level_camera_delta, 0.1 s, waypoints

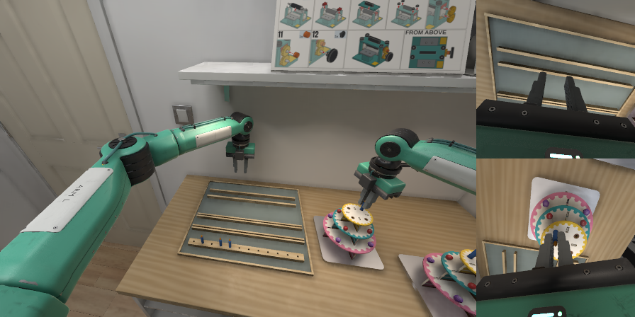R 397 432 398, 1 100 0, 22 -1 -97, 8. L 10 465 616, 0 100 0, 99 0 -13, 30. Base. Camera 613, 0 55 83, 100 0 0

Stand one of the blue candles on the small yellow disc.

R500500500501499500512 L500500500500500500500 B501501500
